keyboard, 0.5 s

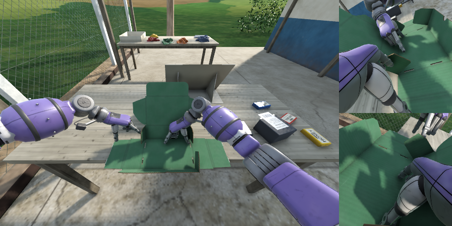R 37 499 320, 0 97 -25, -100 0 -1, 73, tips 16 -13 123, 16 106 123, 6 44 74, -10 40 66. L -195 447 322, 16 98 -11, -95 12 -28, 71, tips 15 12 123, 15 -104 124, 6 -44 75, -10 -41 66. Base. Head 0 43. Camera 1291, 0 68 73, 100 0 0

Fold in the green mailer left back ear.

R> x2 thumb -1 1 0 index -1 0 0 L> d49 f21 w9 i10 e11 j7 index 0 -2 -1
